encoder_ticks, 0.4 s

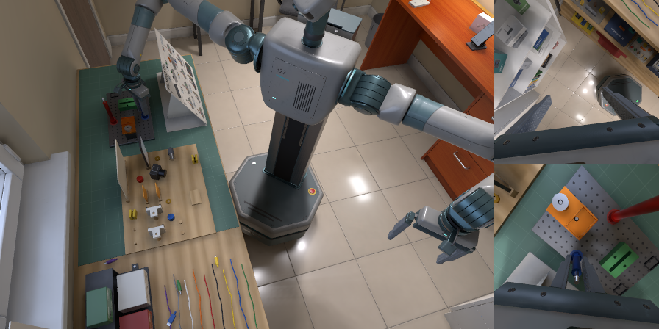R joints 59 108 -94 115 -97 56 20, 263 -649 820, 0 -1 -100, -20 -98 1, 27. L joints 145 83 -129 113 101 -102 29, 433 532 1089, 0 0 -100, 0 -100 0, 128. Torso joints 706. Base. Camera 930 214 1928, -49 -23 -84, -48 87 5
2725,3273,978,3355,949,2687,2279,27,3699,2998,580,3336,3202,883,2377,128,706,0,0,2048

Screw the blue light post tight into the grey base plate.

2702,3275,991,3358,950,2673,1601,27,3698,2998,580,3336,3202,884,2377,128,707,0,0,2048
